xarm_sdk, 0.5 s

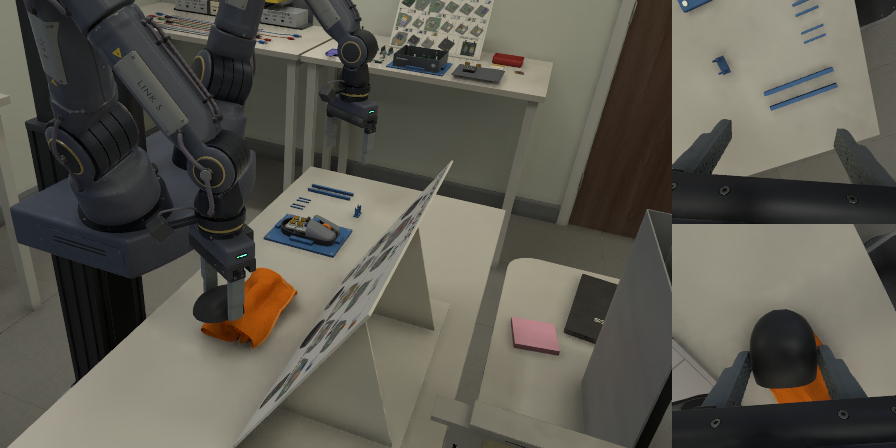R 350 -295 871, 0 -1 -100, -86 50 0, 63. L 348 255 912, -1 0 -100, -90 43 1, 99. Base. Camera 725 -910 1413, -28 83 -49, 93 36 7
right.set_servo_cartesian([350.3, -295.1, 871.1, -179.7, -0.2, -120.2])
right.set_gripper_position(488)
left.set_servo_cartesian([347.7, 255.3, 912.0, 179.6, 0.0, -115.4])
left.set_gripper_position(764)
base.move(0.0, 0.0, 0.0)

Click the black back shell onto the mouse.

right.set_servo_cartesian([344.4, -157.4, 870.8, -180.0, -0.1, -144.9])
right.set_gripper_position(465)
left.set_servo_cartesian([347.9, 255.3, 911.9, 179.8, 0.0, -115.4])
